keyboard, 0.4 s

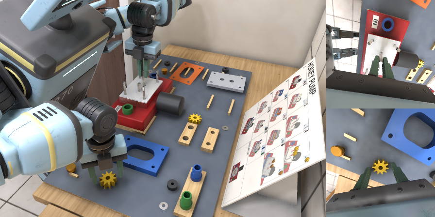R -142 587 447, 0 100 0, 95 0 31, 58. L -63 487 816, -1 100 1, 93 1 -37, 11. Base. Camera 626, 1 62 78, 100 -1 0

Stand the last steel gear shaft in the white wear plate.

R> f13 L> f22 x2
